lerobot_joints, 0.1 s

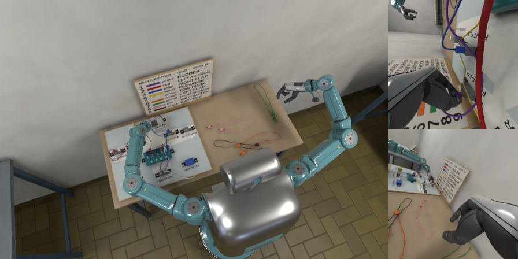R joints 93 81 -53 90 123 -82 -22, 472 -391 243, -3 31 -95, 75 63 18, 15, tips 15 25 125, 15 68 126, 7 43 74. L joints 89 52 -81 74 118 -39 -99, 691 275 65, 69 -2 -72, -2 100 -5, 0, tips 16 -37 124, 16 -57 125, 7 -45 63. Torso joints 229. Base. Camera -41 268 1356, 41 -13 -90, -34 -94 -2
{"right_j1.pos": 92.7, "right_j2.pos": 80.8, "right_j3.pos": -53.0, "right_j4.pos": 89.8, "right_j5.pos": 122.9, "right_j6.pos": -82.0, "right_j7.pos": -21.5, "right_grip.pos": 16, "right_thumb_x.pos": 15.1, "right_thumb_y.pos": 25.4, "right_thumb_z.pos": 124.6, "right_index_x.pos": 15.5, "right_index_y.pos": 67.7, "right_index_z.pos": 125.6, "right_middle_x.pos": 6.7, "right_middle_y.pos": 43.2, "right_middle_z.pos": 74.0, "left_j1.pos": 89.0, "left_j2.pos": 51.8, "left_j3.pos": -80.7, "left_j4.pos": 73.8, "left_j5.pos": 118.3, "left_j6.pos": -38.8, "left_j7.pos": -99.3, "left_grip.pos": 0, "left_thumb_x.pos": 16.0, "left_thumb_y.pos": -37.2, "left_thumb_z.pos": 123.9, "left_index_x.pos": 16.0, "left_index_y.pos": -57.4, "left_index_z.pos": 125.4, "left_middle_x.pos": 6.7, "left_middle_y.pos": -44.8, "left_middle_z.pos": 63.3, "t1.pos": 229.0, "forward.pos": 0.0, "left.pos": 0.0, "turn_left.pos": 0.0}

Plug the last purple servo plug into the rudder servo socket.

{"right_j1.pos": 92.8, "right_j2.pos": 80.7, "right_j3.pos": -53.0, "right_j4.pos": 89.8, "right_j5.pos": 122.8, "right_j6.pos": -82.1, "right_j7.pos": -21.4, "right_grip.pos": 16, "right_thumb_x.pos": 15.5, "right_thumb_y.pos": 24.8, "right_thumb_z.pos": 124.4, "right_index_x.pos": 14.8, "right_index_y.pos": 67.3, "right_index_z.pos": 125.5, "right_middle_x.pos": 6.6, "right_middle_y.pos": 43.2, "right_middle_z.pos": 74.1, "left_j1.pos": 87.7, "left_j2.pos": 51.9, "left_j3.pos": -79.5, "left_j4.pos": 73.4, "left_j5.pos": 119.6, "left_j6.pos": -38.4, "left_j7.pos": -100.2, "left_grip.pos": 1, "left_thumb_x.pos": 15.7, "left_thumb_y.pos": -46.8, "left_thumb_z.pos": 120.8, "left_index_x.pos": 17.8, "left_index_y.pos": -46.7, "left_index_z.pos": 121.6, "left_middle_x.pos": 6.6, "left_middle_y.pos": -44.7, "left_middle_z.pos": 63.8, "t1.pos": 229.0, "forward.pos": 0.0, "left.pos": 0.0, "turn_left.pos": 0.0}
